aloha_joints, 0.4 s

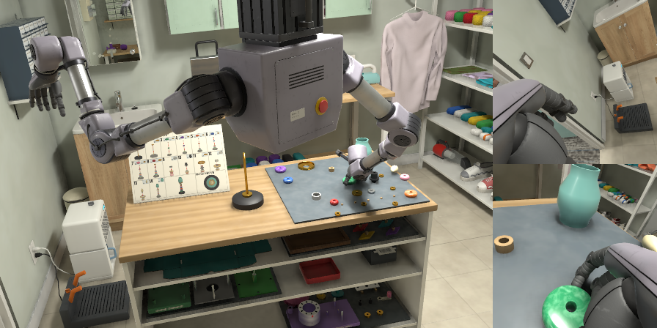R joints -36 38 82 -18 -34 131, 246 -600 15, 36 9 -93, 14 -99 -4, 36, tips 15 11 116, 24 81 116, 5 43 71, -11 40 63, -27 38 57. L joints 57 26 95 27 -114 3, 593 424 535, 0 0 -100, -100 0 0, 96, tips 15 12 123, 26 -105 124, 5 -106 125, -16 -106 122, -40 -102 103. Torso joints 801. Base. Camera -851 791 901, 73 -55 -41, -63 -77 -8
[0.991, 0.461, 1.662, 0.478, -1.997, 0.045, 1.00, 0.015, 0.012, 0.123, 0.026, -0.105, 0.124, 0.005, -0.106, 0.125, -0.016, -0.106, 0.122, -0.040, -0.102, 0.103, -0.636, 0.669, 1.437, -0.312, -0.586, 2.287, 0.37, 0.015, 0.011, 0.116, 0.024, 0.081, 0.116, 0.005, 0.043, 0.071, -0.011, 0.040, 0.063, -0.027, 0.038, 0.057, 0.801, 0.000, 0.000, 0.000]

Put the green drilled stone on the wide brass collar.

[0.991, 0.461, 1.662, 0.478, -1.997, 0.045, 1.00, 0.015, 0.012, 0.123, 0.026, -0.105, 0.124, 0.005, -0.106, 0.125, -0.016, -0.106, 0.122, -0.040, -0.102, 0.103, -0.682, 0.714, 1.504, -0.288, -0.623, 2.311, 0.22, 0.016, 0.020, 0.115, 0.023, 0.073, 0.115, 0.005, 0.043, 0.067, -0.011, 0.040, 0.059, -0.027, 0.038, 0.054, 0.801, 0.000, 0.000, 0.000]
